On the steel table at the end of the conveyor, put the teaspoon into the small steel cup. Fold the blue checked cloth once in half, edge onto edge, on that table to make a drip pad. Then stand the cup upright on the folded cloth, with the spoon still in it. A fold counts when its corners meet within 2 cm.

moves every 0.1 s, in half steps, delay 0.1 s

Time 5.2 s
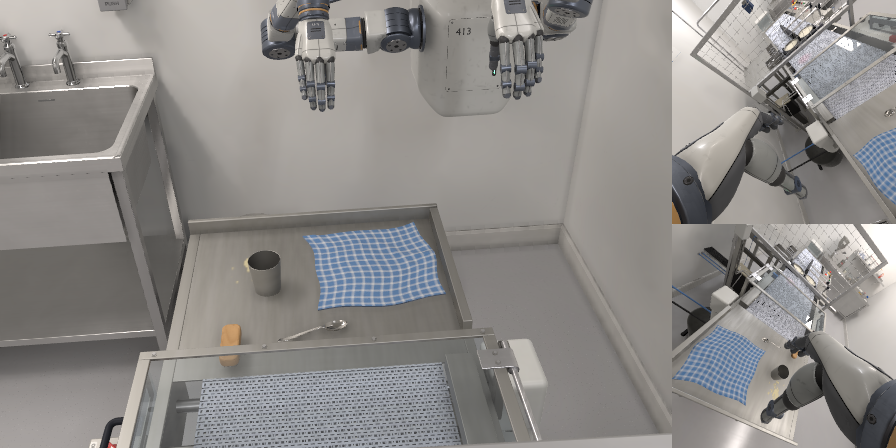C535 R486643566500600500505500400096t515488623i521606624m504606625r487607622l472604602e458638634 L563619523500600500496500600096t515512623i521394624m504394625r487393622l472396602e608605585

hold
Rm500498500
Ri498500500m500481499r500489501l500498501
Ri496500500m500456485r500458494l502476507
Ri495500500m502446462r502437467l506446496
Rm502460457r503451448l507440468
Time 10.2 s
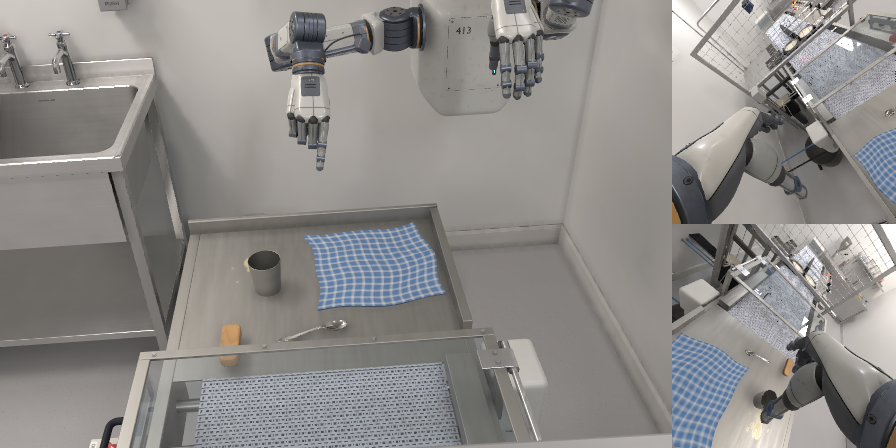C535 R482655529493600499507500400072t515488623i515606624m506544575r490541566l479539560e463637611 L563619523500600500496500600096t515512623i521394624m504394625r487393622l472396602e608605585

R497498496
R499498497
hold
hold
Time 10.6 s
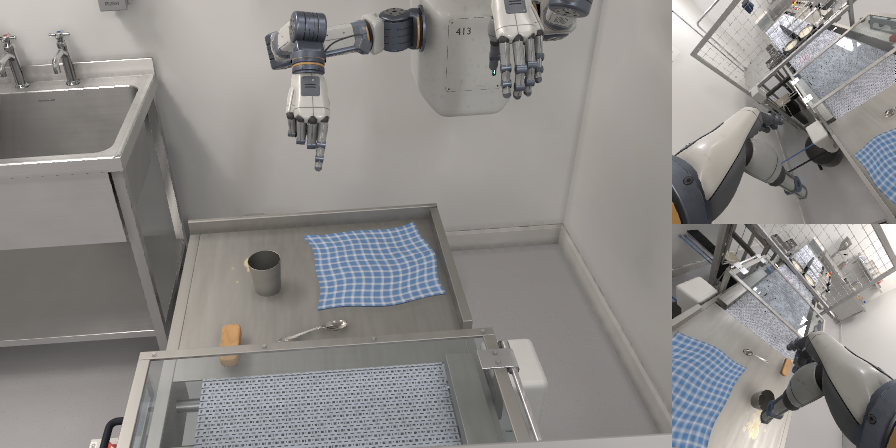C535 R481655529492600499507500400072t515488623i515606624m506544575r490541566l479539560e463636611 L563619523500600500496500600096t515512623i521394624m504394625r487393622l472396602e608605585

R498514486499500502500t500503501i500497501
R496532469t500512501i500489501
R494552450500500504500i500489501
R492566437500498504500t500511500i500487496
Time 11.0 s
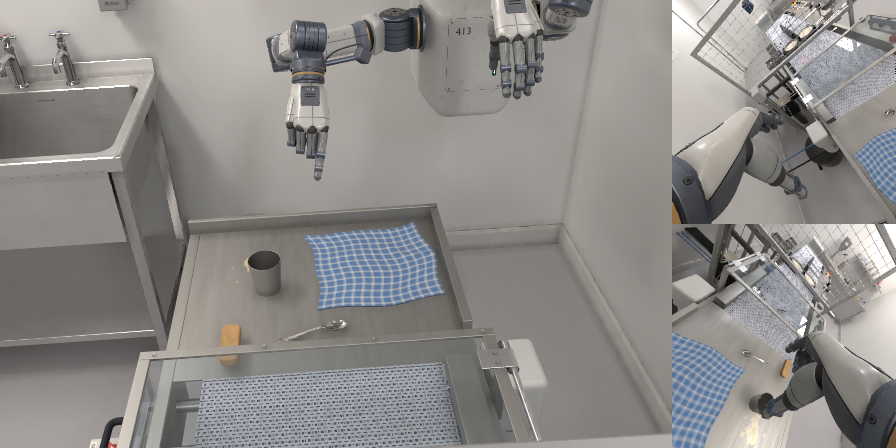C535 R480662522490599499507500400057t515498625i515595625m506544575r490540566l479539560e465638607 L563619523500600500496500600096t515512623i521394624m504394625r487393622l472396602e608605585

R493572431500498504500t500509495i500487488
R492574428497500505500t500511489i501486483
R492576428497500505500t501512483i501489487
R491574430499498506500t501510487i501490494
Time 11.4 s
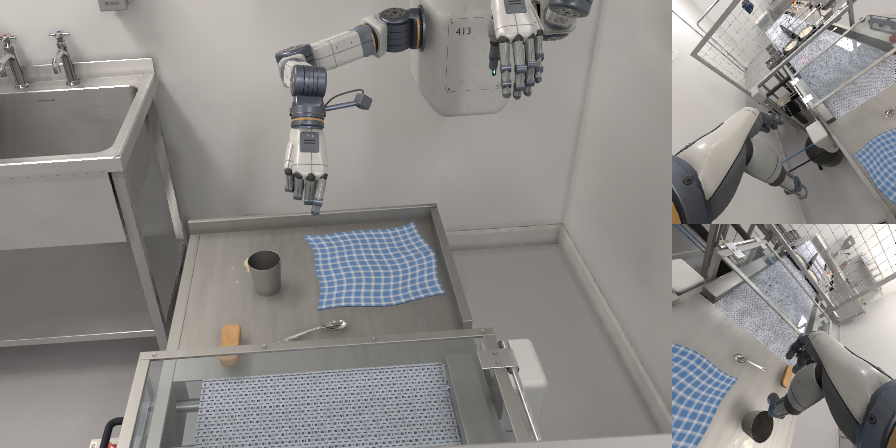C535 R479678507487599499508500400033t516512614i516577609m506544575r490540566l479539560e472643597 L563619523500600500496500600096t515512623i521394624m504394625r487393622l472396602e608605585

R493572431t501512493i501490499
R493568436498500504500t501510498i501495500
R494552450497500505500t501509499i501495500
R497534467t500501499i501496499m500500499r500500499l500500499
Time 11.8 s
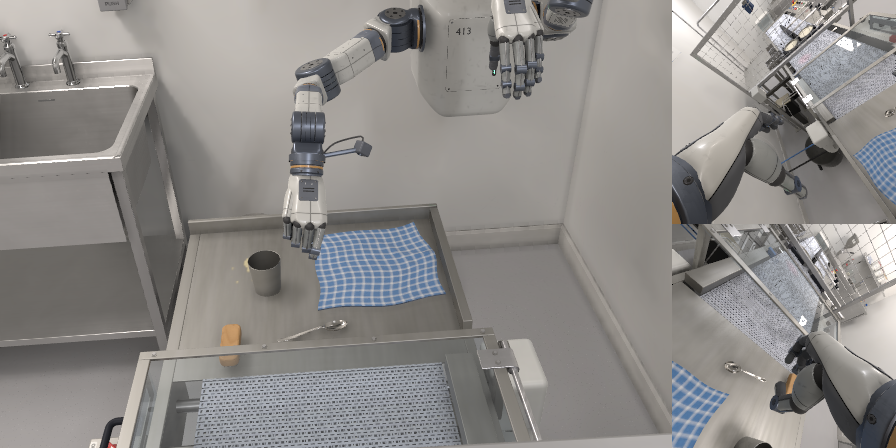C535 R477692494483599499509501400016t517525607i517568608m506544575r490540566l479539560e484647585 L563619523500600500496500600096t515512623i521394624m504394625r487393622l472396602e608605585

R498516483i500498500m500500499r500499500
Rt500501500m500499500
Rt500503500m500500501l501500500
Rt500503499i500496499m501500500r500501500
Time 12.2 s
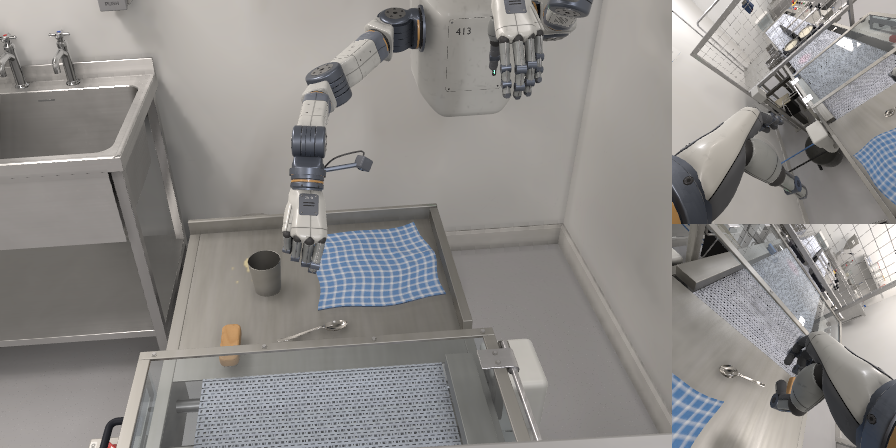C535 R477694492483598498509500400013t517526606i518566608m506543574r490540566l479539559e487647583 L563619523500600500496500600096t515512623i521394624m504394625r487393622l472396602e608605585

Rt500502500i500499500m500501500
R500508500t501505498i501495498m500500499r500501499l500500499e500502500 L500508500e500508500
R500520500t500500501i500502501m499500500r499500500l500500501e500514500 L500520500e500522500
R500532500l500500501e500530500 L500532500e500534500
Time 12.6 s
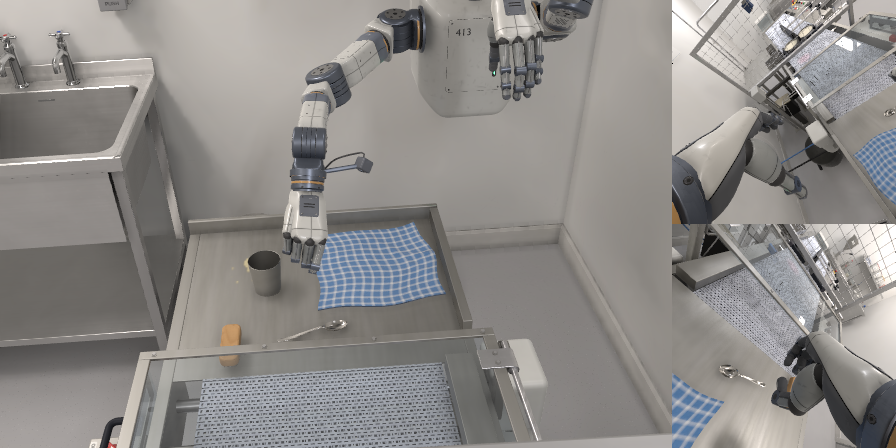C535 R477696492482598498509500400008t518530605i518563607m506544574r490541566l479539559e486648583 L563622523500600500496500600096t515512623i521394624m504394625r487393622l472396602e608607584

R500544500i499503501m500500501e500542500 L500544500e504542497
R500550500t500499500e503546499 L500552500e507546495
R501544498r501500500e503540499 L500546500e505542498
R500540500e500538500 L500540500e500540500
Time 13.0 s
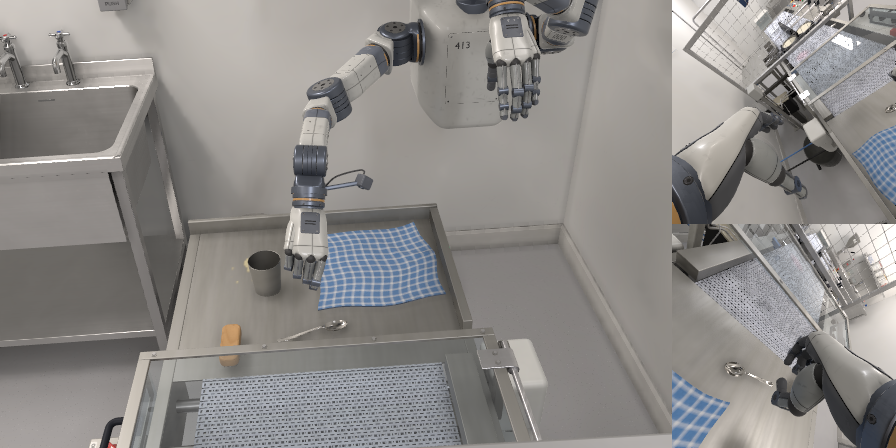C535 R477706492483598498509500400012t517528606i517566608m506543574r490540566l479539560e487658583 L563632523500600500496500600096t515512623i521394624m504394625r487393622l472396602e609616584

R500538500e500538500 L500538500e499538502
R500538500e500540500 L500538500e499540502
R500538500e500540500 L500538500e497540501
R500540500e500540500 L500540500e500540500
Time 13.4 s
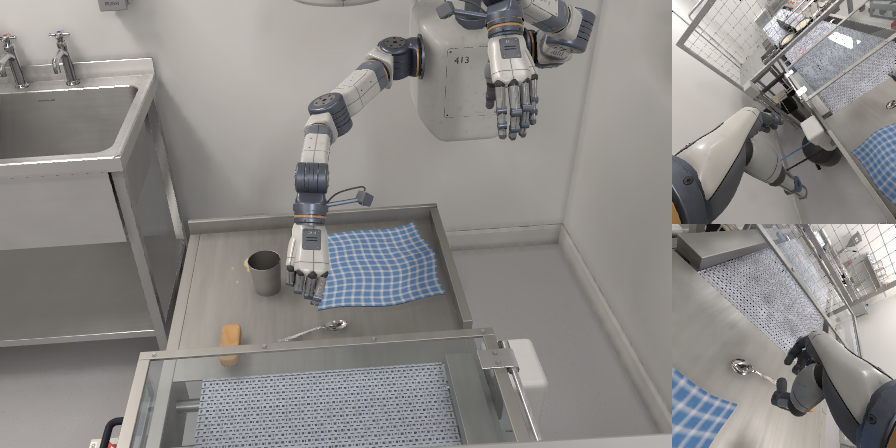C535 R477715492483598498509500400012t517528606i517566608m506543574r490540566l479539560e487666583 L563640523500600500496500600096t515512623i521394624m504394625r487393622l472396602e609625584

R500542500e500540500 L500542500e500542500
R500540500e500540500 L500540500e500540500
R500538500e500540500 L500538500e500540500
R500534500e500538500 L500534500e497536501
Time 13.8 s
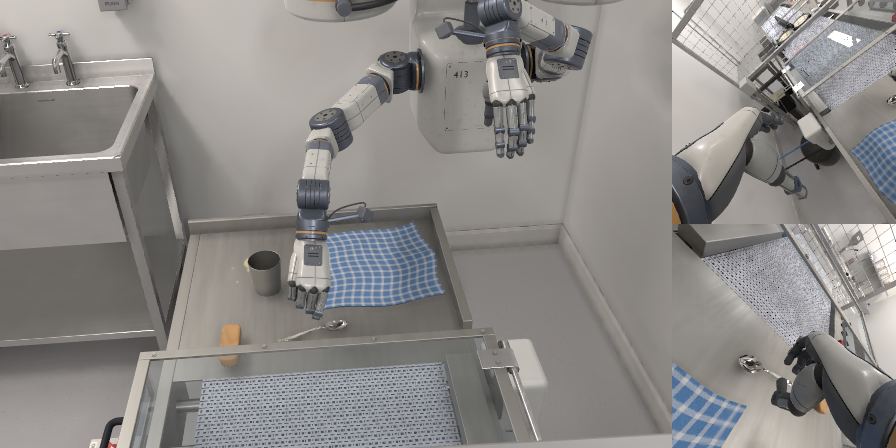C535 R476724492483598498509500400012t517528606i517566608m506543574r490540566l479539560e487675583 L563649523500600500496500600096t515512623i521394624m504394625r487393622l472396602e609634584

R500524500e498532499 L500526500e490530506
R500512500
hold
hold
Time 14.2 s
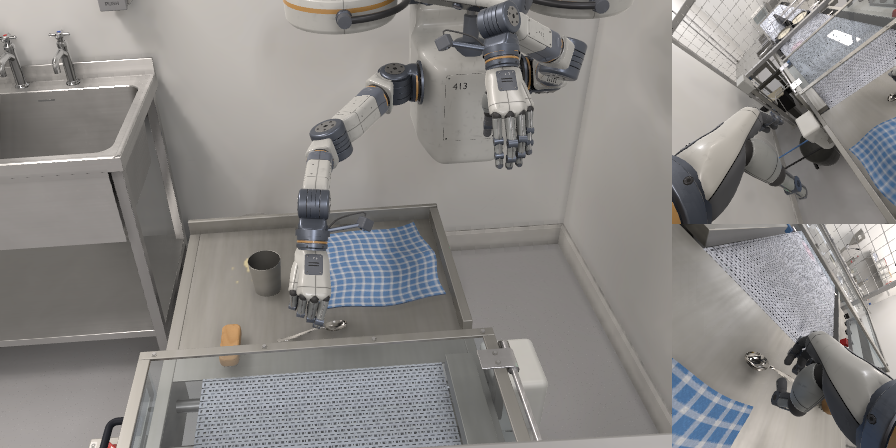C535 R476727492483598498509500400012t517528606i517566608m506543574r490540566l479539560e486679583 L563652523500600500496500600096t515512623i521394624m504394625r487393622l472396602e608638585

hold
R500502500
R500502500
R504514497500502500500
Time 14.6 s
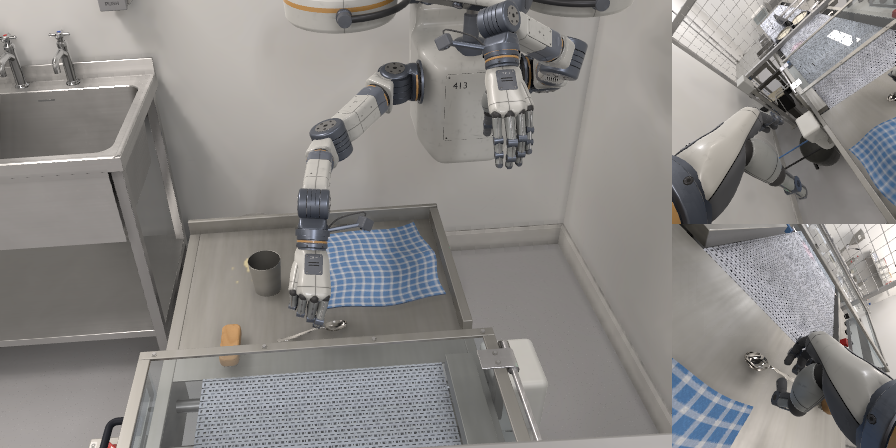C535 R476727492483598498509500400012t517528606i517566608m506543574r490540566l479539560e486679583 L563652523500600500496500600096t515512623i521394624m504394625r487393622l472396602e608638585

R506528492500504500500
R505534491500506500500
R504534493500506500500
R503526495
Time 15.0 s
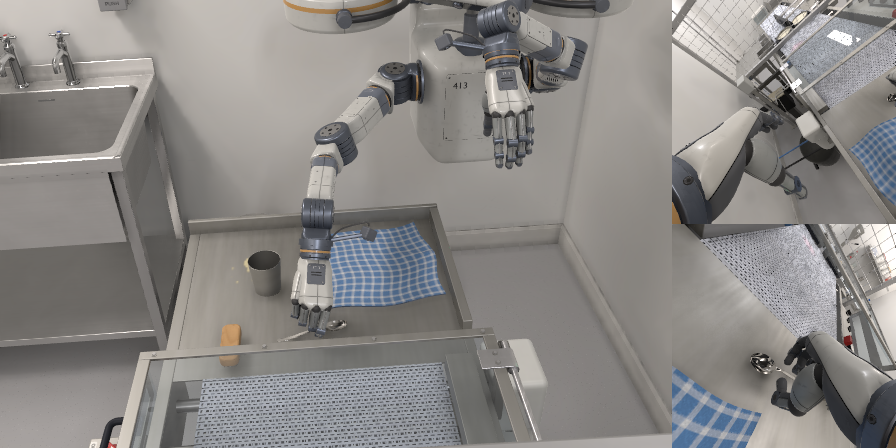C535 R478734490483598499505500400012t517528606i517566608m506543574r490540566l479539560e490682581 L563653523500600500496500600096t515512623i521394624m504394625r487393622l472396602e608638585

R502518496
R501514498
R500512500
R499512502
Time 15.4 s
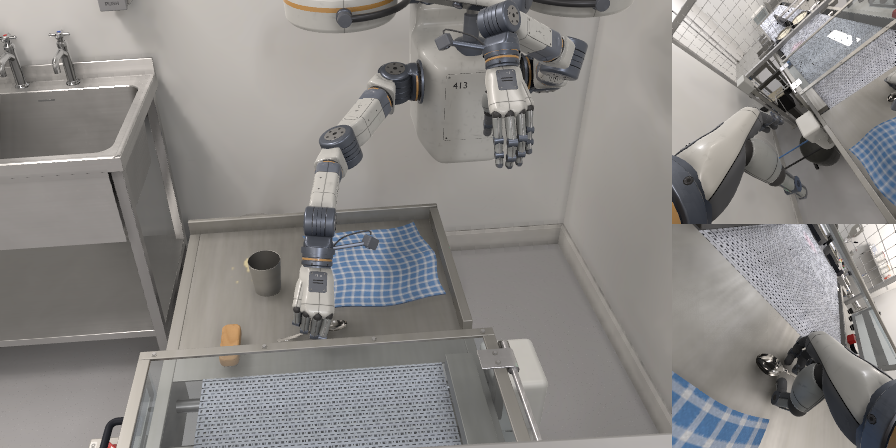C535 R478736490483598498505499400011t517528606i518565607m506543574r490540566l479539560e492683581 L563652523500600500496500600096t515512623i521394624m504394625r487393622l472396602e608638585

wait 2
R499504502t500505500i500496501
R499500502
R499498502
Rt500502500i500496500
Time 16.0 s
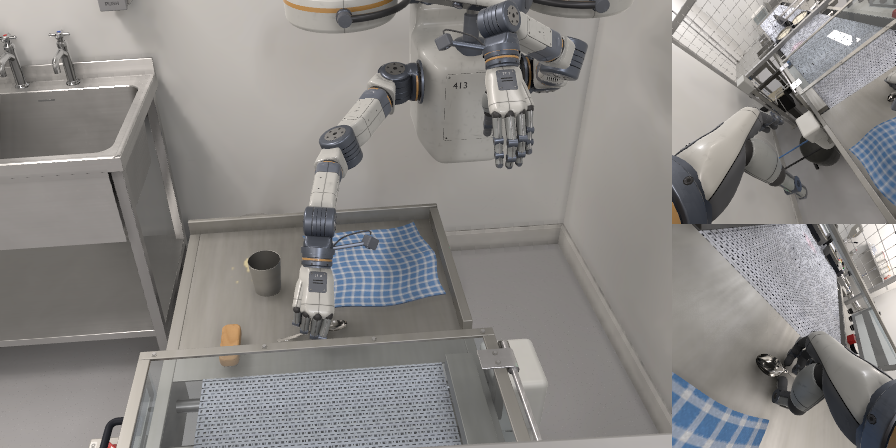C535 R478736490483598499505499400006t517532606i518562607m506543574r490540566l479539560e491683581 L563653523500600500496500600096t515512623i521394624m504394625r487393622l472396602e608638585

Ri500495500
Rt500502500
Rt500503500i500495500
Rt500503500i500495500
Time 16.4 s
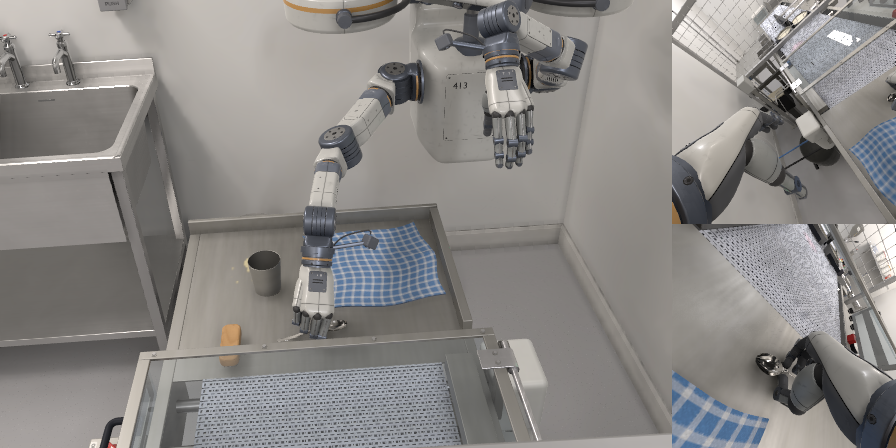C535 R478736490483598499505500400001t517534606i518558608m506543574r490540566l479539560e491683581 L563653523500600500496500600096t515512623i521394624m504394625r487393622l472396602e608638585

Rt500503500i500495500
Rt500503500i500495500
Rt500503500
R500500500500502500500t500499499i500499499
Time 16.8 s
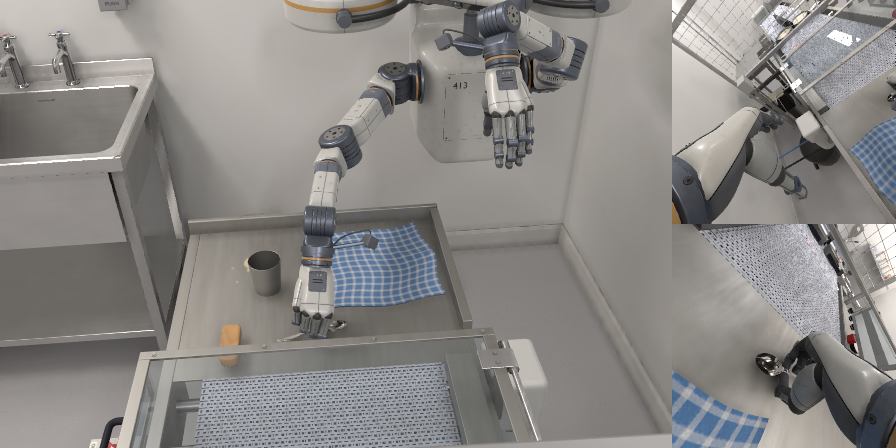C535 R478736490483598499505500400000t517537606i519553608m506543574r490540566l479539560e491683581 L563653523500600500496500600096t515512623i521394624m504394625r487393622l472396602e608638585

R504498500502508501500t501503498i501495497m500500498r500500498l500500498
R509494500502516501500t501507496i501492495m500500497r500500497
R512494499500522500500m500500497l501500497
R511498501498526499500t501507497m500500497r500500497
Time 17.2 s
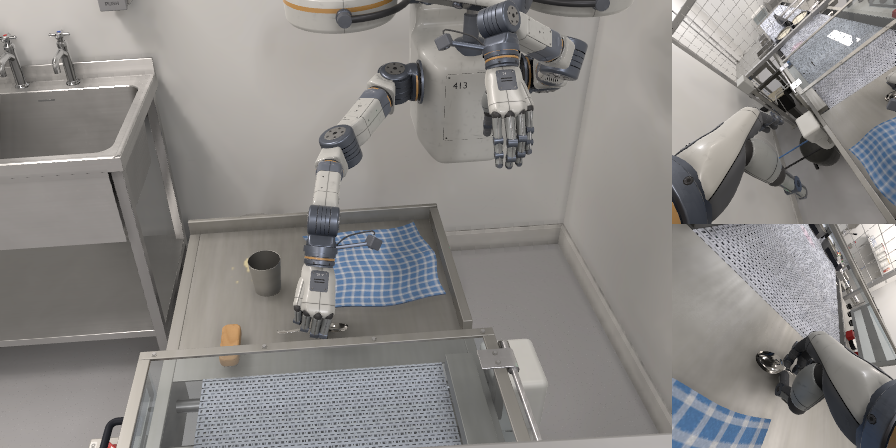C535 R479735490482598501499500400000t518539605i521549607m506543573r491540564l479539558e491682581 L563653523500600500496500600096t515512623i521394624m504394625r487393622l472396602e608638585

R512500502500526500500t501507497i497497498m500500497r500500497l501501497
R512500502500526500500m500500497
R513498500500526500500t501507497i498495497m500500497r499500497l500500498
R513500500500526500500m500500497l500500498
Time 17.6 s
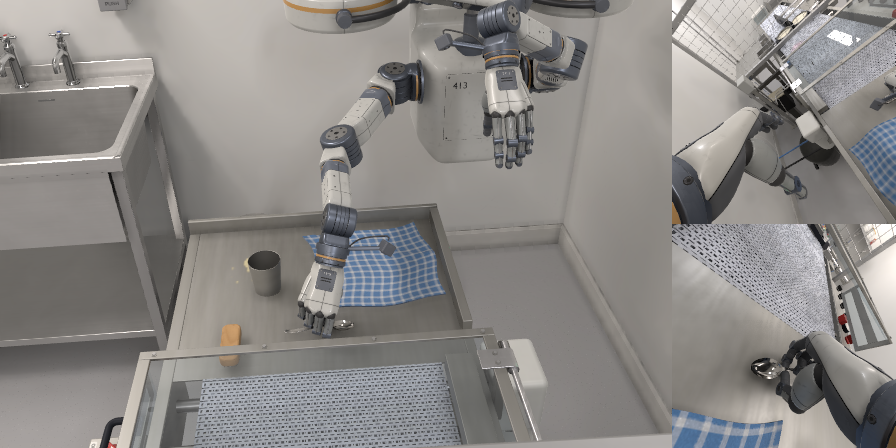C535 R482735490483599504477500403000t517540606i520550607m506544568r491540561l479540555e493682580 L563653523500600500496500600096t515512623i521394624m504394625r487393622l472396602e608638585

R515502501500526500500m500500497r500501497l500500498
R512502502500526500500t502507496i498496497m500500497l500501498
R511504501502520501500r500501498
R507506499502516501500m500501498r499501498l500501499
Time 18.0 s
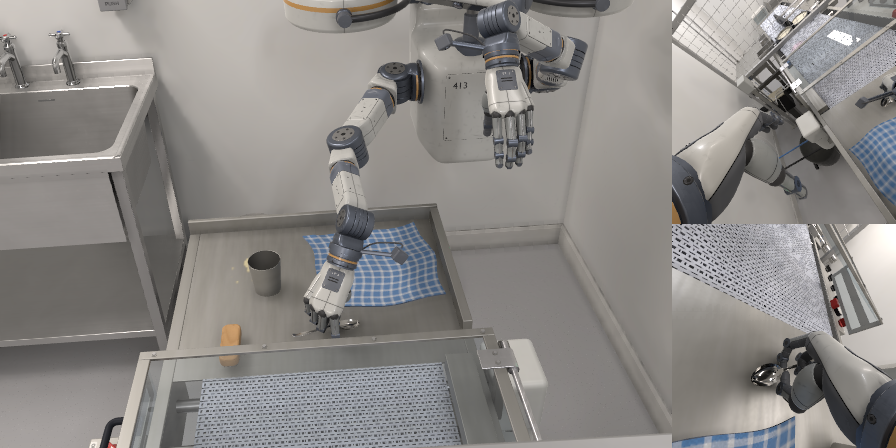C535 R484735491484599507459500409000t517540606i523549607m506544564r490541558l479540552e497682577 L563653523500600500496500600096t515512623i521394624m504394625r487393622l472396602e608638585

R504504500i498495497l500501499
R502500501m500501499r500501499
Rr500502499
hold
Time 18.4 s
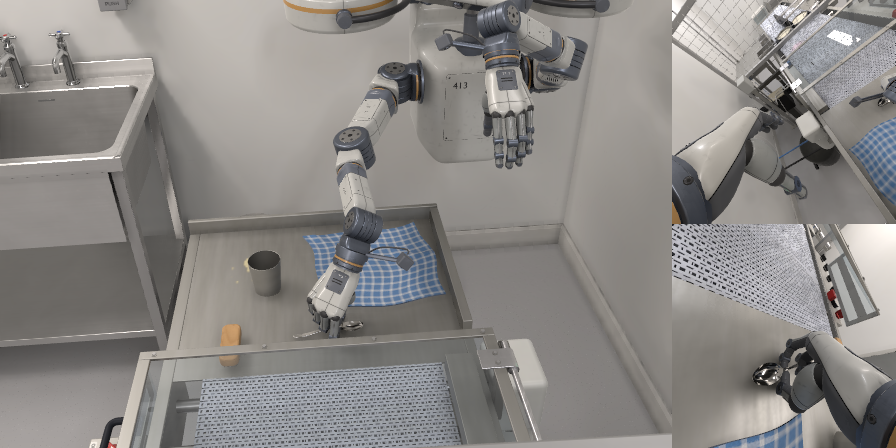C535 R485736491484598508454500411000t517540606i522549607m506545563r490542556l478541551e499682577 L563653523500600500496500600096t515512623i521394624m504394625r487393622l472396602e608638585

Rr500501500
Rt501503498i498499498m500500502r500499502l500500501
Rt501494501i497508500m500499506r500499504l500499503
Rt500489500i496515501m500497509r500497507l500499505
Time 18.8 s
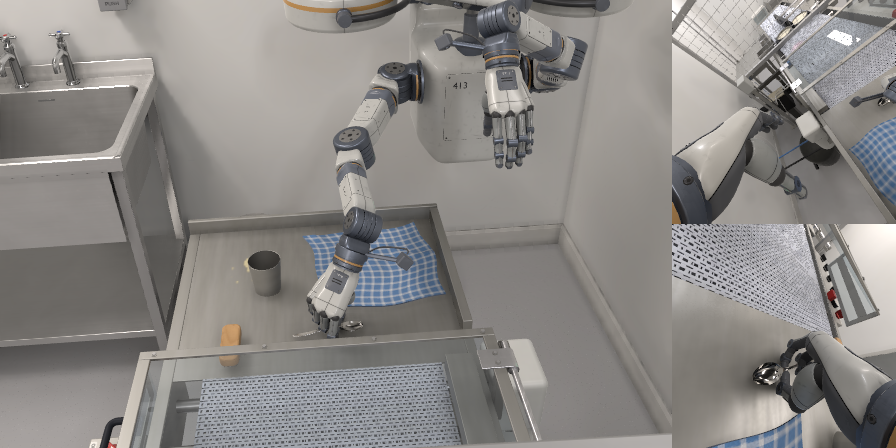C535 R485736491484598508454500411000t517539605i521552607m506544565r490542558l478541552e499682577 L563653523500600500496500600096t515512623i521394624m504394625r487393622l472396602e608638585

Ri497514501m500499508r500498507l500499504
Rt500493501m500500506r500499505
Rm500501503l500500502
Rr500500502
